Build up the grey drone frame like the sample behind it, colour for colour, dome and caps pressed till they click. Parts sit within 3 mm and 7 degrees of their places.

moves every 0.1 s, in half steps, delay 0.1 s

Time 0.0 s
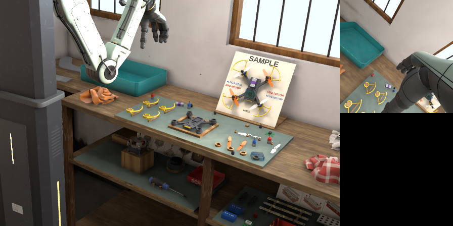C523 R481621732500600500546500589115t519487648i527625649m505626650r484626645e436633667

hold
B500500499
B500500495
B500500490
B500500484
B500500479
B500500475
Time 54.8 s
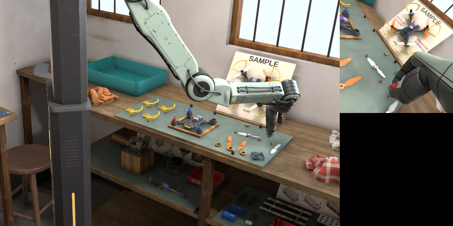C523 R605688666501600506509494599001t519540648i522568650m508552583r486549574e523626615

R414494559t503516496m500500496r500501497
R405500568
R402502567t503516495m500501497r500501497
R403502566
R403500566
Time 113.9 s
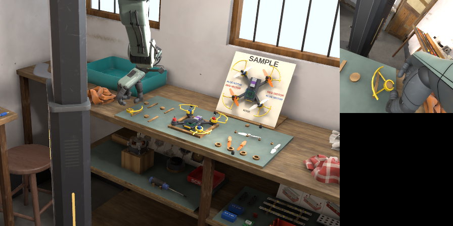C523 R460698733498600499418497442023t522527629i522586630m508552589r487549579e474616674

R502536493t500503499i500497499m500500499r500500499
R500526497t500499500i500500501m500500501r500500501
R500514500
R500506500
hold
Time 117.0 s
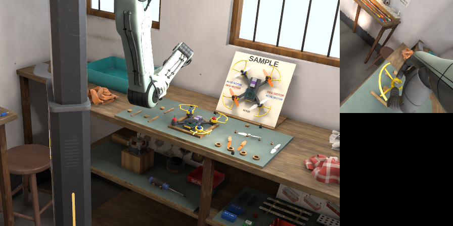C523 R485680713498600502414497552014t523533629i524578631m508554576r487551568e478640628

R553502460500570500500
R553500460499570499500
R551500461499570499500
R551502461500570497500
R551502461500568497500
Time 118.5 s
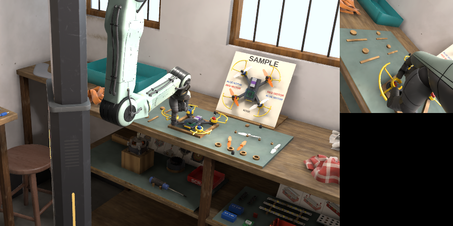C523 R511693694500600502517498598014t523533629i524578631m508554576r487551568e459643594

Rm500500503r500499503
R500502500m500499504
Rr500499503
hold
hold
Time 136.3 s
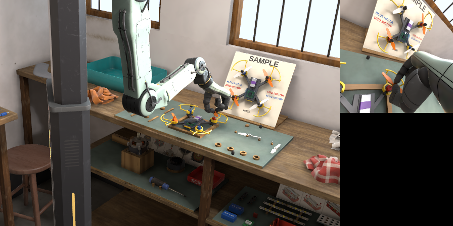C523 R554687700503600501592497540000t522541629i525565632m508554578r487550569e475643616

hold
hold
R500500500
R501504501500496500500
R503508500503494500500
R503510500
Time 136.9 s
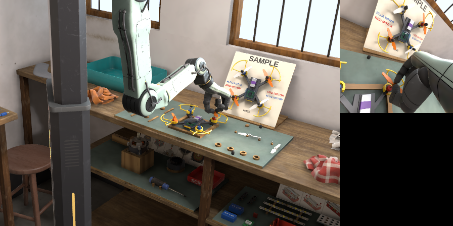C523 R555688701503600501591497542000t522541629i525565632m508554578r487550569e475643616

R500510500
R500510500
R500500500
hold
hold
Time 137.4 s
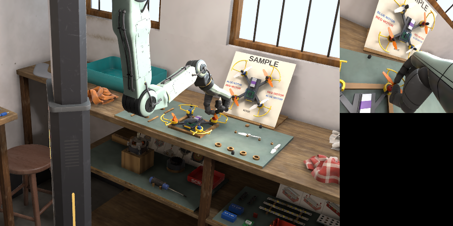C523 R555689701503600502591497542000t522541629i525565632m508554578r487550569e475643615

hold
hold
hold
R500502503499498501500t501504498
R498504504500498503500t501503499i501497498m500500502r500500501
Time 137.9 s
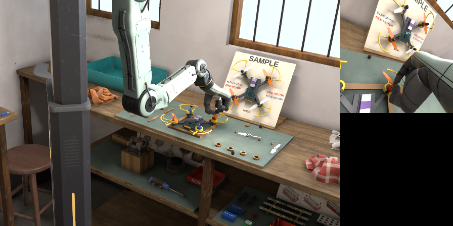C523 R555689701502600502590497542000t522541629i525565632m508554578r487550569e475643615

R497502503m500499503r500500502
R494500500r500500503
R494500497i500497498m500499502
R497500494
R502500493
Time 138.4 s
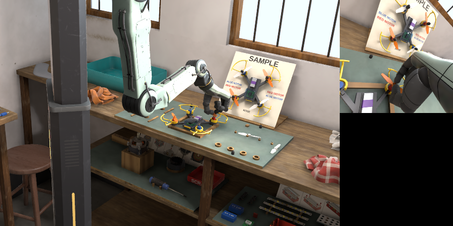C523 R554689701501600502590498543000t522541629i525565631m508552581r487550572e475643615

R503500494
R504500499
R507500502
R504500504
R500500506
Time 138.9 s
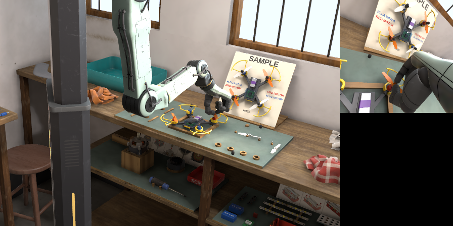C523 R555690700501600502590498543000t522541629i525565631m508552581r487550572e475643615

R497500503
R496500498
hold
hold
hold
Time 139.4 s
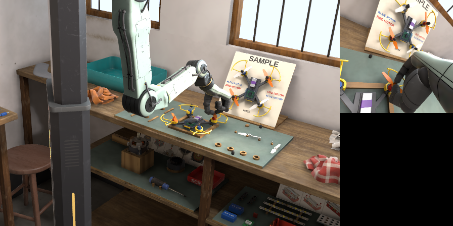C523 R554690701501600502590498543000t522541629i525565631m508552581r487550572e475643615

R500502500
R500506500
R500510500
R501510499
R501510499
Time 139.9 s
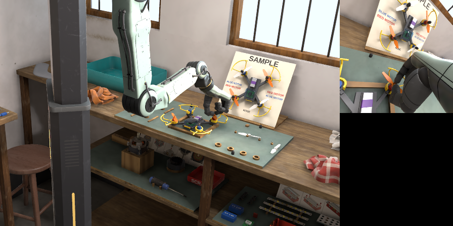C523 R555691701501600502590498543000t522541629i525565631m508552581r487550572e475643615

R501510501
R501508501
R500504500
R499500499
hold
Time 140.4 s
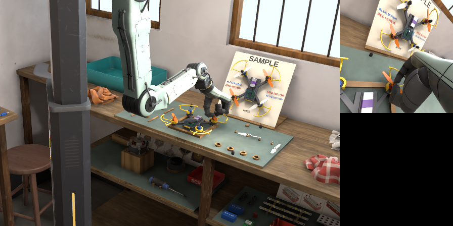C523 R555693701501600502590498543000t522541629i525565631m508552581r487550572e475643615

R500500500
hold
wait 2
Rt500502499i500499499
R500498500t500500501i500499500
Rt500499500i500501500
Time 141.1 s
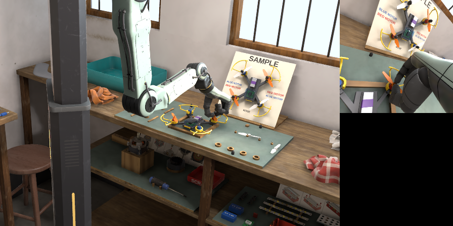C523 R555692701501600502590498543000t522541629i525565631m508552581r487550572e475643615

hold
Rt500498500i500502500
R501498499t500496500i499507500m500500503r500499503
R506490495500504500500t500493500i499510500m500499504r500498505
R515482487500508500500t500494499i499510499m500498504r500499506
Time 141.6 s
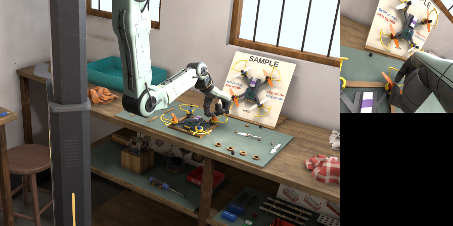C523 R555691700501600502591498542006t522537629i524571631m508552584r487549575e475643615

R536482468500518500500t500497499m500499504r500499504
R555488447499530499500t500501500m500501504
R571494433499540499500t500502500r500500501
R582498423499544499500r500500501
R586500422499546499500m500501501
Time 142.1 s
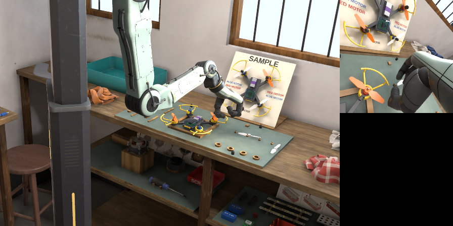C523 R569688688502600502598498518011t522535629i524577630m508552589r487548579e478642616

R587498421497546500500
R586498419497546500500
R585500421499546499500
R585500421499546499500
R584500423496546498500
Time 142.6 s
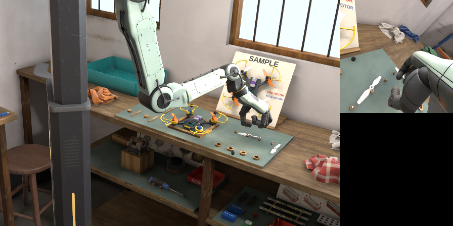C523 R593688665502600501597498474011t522535629i524577630m508553589r487548580e489640620

R577508430496542498500
R565516441499534499500
R540518461499522499500
R519518483499512499500
R506512495
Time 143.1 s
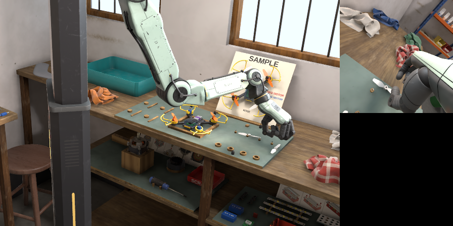C523 R610692650502600499584498446011t522535629i524577630m508553589r487548580e504635623

hold
hold
hold
hold
R503518506
R505536509500498500500
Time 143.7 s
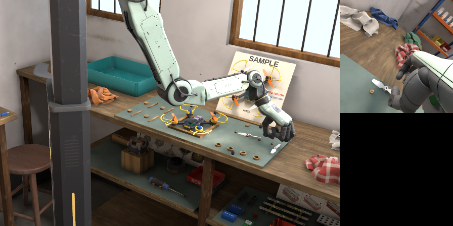C523 R610693650503600499583497445011t522535629i524577630m508553589r487548580e504634624

R505540509
R503536506
R501526501
R500514500
R500506500
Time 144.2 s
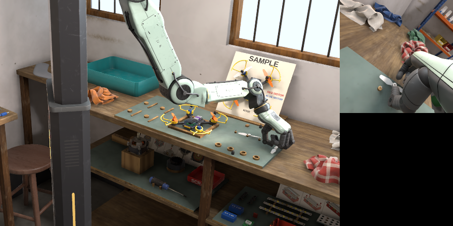C523 R611702651502600499584497445011t522535629i524577630m508553589r487548580e506633625

hold
hold
Rt500501500i500499500
Rt500504500i500496500
hold
Rt500504500i500496500
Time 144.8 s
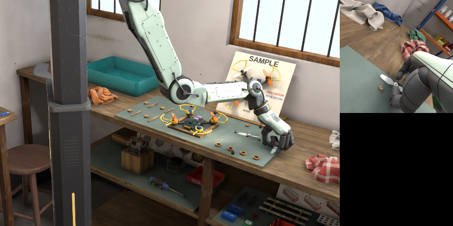C523 R611703651503600499584497445008t522537629i524575630m508553589r487548580e507633625

Ri500496500
Ri500496500
Rt500501500i500496500
Rt500503500i500496500
Rt500504500i500496500
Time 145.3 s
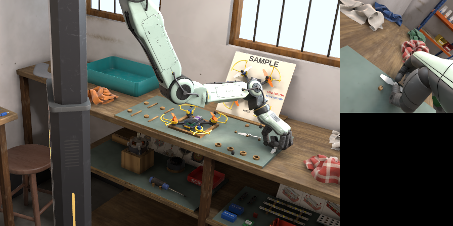C523 R611703651503600499584497445002t522541629i524570630m508553589r487548580e507633625

Rt500504500i500495500
Rt500499500i500500501
R500500500t500501498i500498498m500500499r500500499
R499498501t501503497i501497497m500499496r500500496
R494480505500494500500t501503498
R485460513500486500500t501505499i501496499m500500496r500500496
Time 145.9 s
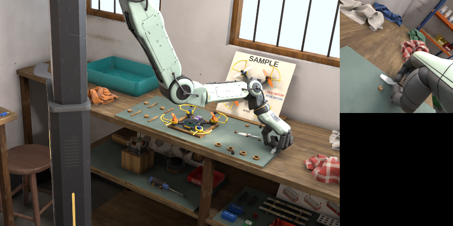C523 R611703651502600499584497445000t522542628i525567630m508553588r487548579e506633625

R468446527499474501500m500500496r500500497
R453440537499462501500m500500496r500500497
R440440549500452500500t500504498m500500496r500500497
R428446560500440500500m500500496r500501497
R419462568501432501500
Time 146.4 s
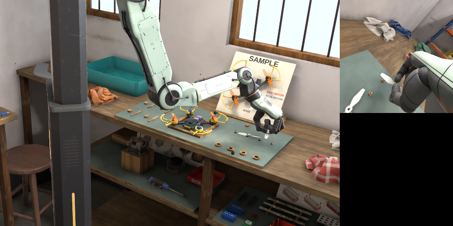C523 R601688660503600499596497472000t523543629i525567631m508552582r487548573e495638621

R416484571501430501500m500501498r500501498
R416498571501430501500
R419502571501430501500m500501499r500501498
R419502571501430501500
R417502570501432504500
